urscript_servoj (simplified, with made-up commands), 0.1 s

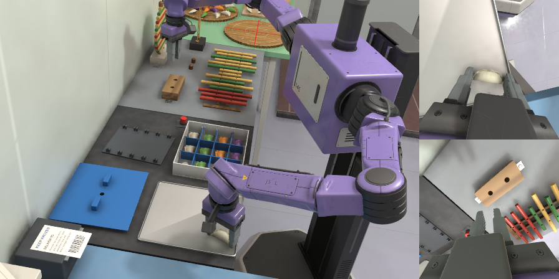R joints 153 82 31 107 61 112 -145, 440 -440 162, 0 0 -100, -77 -64 0, 18. L joints 98 70 65 113 -60 -88 -71, 427 291 19, -10 -9 -99, -67 74 0, 57. Torso joints 685. Base. Camera 726 1117 926, -23 -79 -57, -97 22 9
right: servoj([2.6693, 1.4356, 0.5435, 1.8662, 1.0667, 1.9540, -2.5378])
right: rq_move(206)
left: servoj([1.7077, 1.2187, 1.1412, 1.9744, -1.0518, -1.5348, -1.2455])
left: rq_move(100)
set_torso([0.685])
set_base([0.000, 0.000, 0.0000])

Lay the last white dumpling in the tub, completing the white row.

left: servoj([1.7072, 1.2180, 1.1411, 1.9731, -1.0517, -1.5342, -1.2465])
left: rq_move(113)
set_base([0.000, 0.000, 0.0003])
